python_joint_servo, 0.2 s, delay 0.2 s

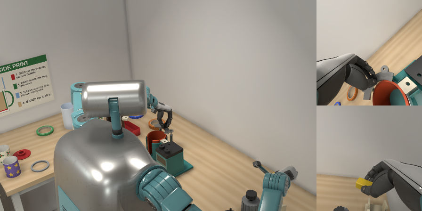R joints 25 61 -9 115 61 -52 55, 537 -301 242, 29 59 -76, 95 -25 17, 19, tips 16 28 125, 21 62 126, 4 62 125. L joints 102 73 -101 110 64 -55 46, 521 359 183, 1 0 -100, -100 1 -1, 9, tips 16 -33 124, 24 -57 125, 7 -57 126. Torso joints 325. Base. Camera -453 -963 1172, 51 72 -47, 80 -60 -5
right.servo_j([0.440, 1.062, -0.158, 2.011, 1.065, -0.906, 0.964])
right.gripper.move(0.019)
right.move_thumb(0.016, 0.028, 0.125)
right.move_index(0.021, 0.062, 0.126)
right.move_middle(0.004, 0.062, 0.125)
left.servo_j([1.773, 1.267, -1.764, 1.916, 1.109, -0.957, 0.801])
left.gripper.move(0.009)
left.move_thumb(0.016, -0.033, 0.124)
left.move_index(0.024, -0.057, 0.125)
left.move_middle(0.007, -0.057, 0.126)
torso.move(0.325)
base.move(0.000, 0.000, 0.000)

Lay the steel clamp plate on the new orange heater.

right.servo_j([0.439, 1.062, -0.158, 2.011, 1.065, -0.905, 0.964])
right.gripper.move(0.004)
right.move_thumb(0.017, 0.044, 0.120)
right.move_index(0.020, 0.053, 0.123)
right.move_middle(0.005, 0.056, 0.123)
left.servo_j([1.767, 1.268, -1.765, 1.910, 1.105, -0.951, 0.798])
left.gripper.move(0.000)
left.move_thumb(0.017, -0.049, 0.119)
left.move_index(0.023, -0.050, 0.123)
left.move_middle(0.006, -0.050, 0.122)
